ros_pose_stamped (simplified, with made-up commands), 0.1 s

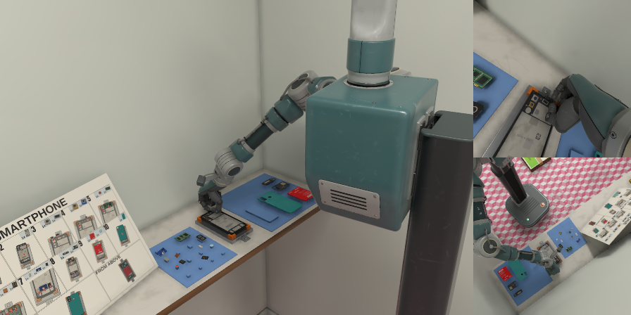R 616 -237 866, -11 2 -99, 98 -18 -12, 2, tips 17 35 103, 18 61 108, 6 43 74, -10 40 66, -22 39 59. Base. Camera -190 711 1630, 54 -74 -41, -82 -57 -5
pose: {position: {x: 0.6164, y: -0.2371, z: 0.8660}, orientation: {x: -0.767, y: -0.639, z: 0.036, w: 0.045}}
gripper: {position: 0.0019}
thumb: {thumb_x: 0.0171, thumb_y: 0.0353, thumb_z: 0.1026}
index: {index_x: 0.0181, index_y: 0.0611, index_z: 0.1080}
middle: {middle_x: 0.0065, middle_y: 0.0434, middle_z: 0.0740}
ring: {ring_x: -0.0102, ring_y: 0.0400, ring_z: 0.0661}
little: {little_x: -0.0217, little_y: 0.0390, little_z: 0.0595}
base: {forward: 0.0000, left: 0.0000, turn_left: 0.000}

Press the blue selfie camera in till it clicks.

pose: {position: {x: 0.6143, y: -0.2328, z: 0.8722}, orientation: {x: -0.767, y: -0.638, z: 0.041, w: 0.048}}
gripper: {position: 0.0093}
thumb: {thumb_x: 0.0191, thumb_y: 0.0273, thumb_z: 0.1125}
index: {index_x: 0.0177, index_y: 0.0605, index_z: 0.1078}
middle: {middle_x: 0.0065, middle_y: 0.0435, middle_z: 0.0742}
ring: {ring_x: -0.0103, ring_y: 0.0399, ring_z: 0.0661}
little: {little_x: -0.0210, little_y: 0.0391, little_z: 0.0587}
base: {forward: 0.0001, left: 0.0000, turn_left: 0.000}
